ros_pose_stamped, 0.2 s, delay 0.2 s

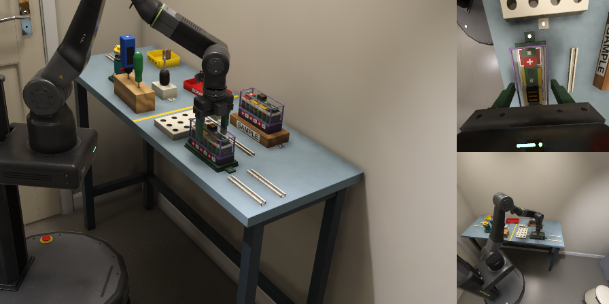R 560 -62 78, 0 0 -100, 77 63 0, 75. Base. Camera 628 -1509 849, -1 87 -50, 100 5 7
pose: {position: {x: 0.5596, y: -0.0620, z: 0.0779}, orientation: {x: -0.429, y: -0.903, z: 0.000, w: 0.001}}
gripper: {position: 0.0750}
base: {forward: 0.0000, left: 0.0000, turn_left: 0.000}

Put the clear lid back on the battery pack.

pose: {position: {x: 0.5562, y: -0.0646, z: 0.1385}, orientation: {x: -0.429, y: -0.903, z: 0.000, w: 0.000}}
base: {forward: 0.0001, left: -0.0001, turn_left: 0.000}
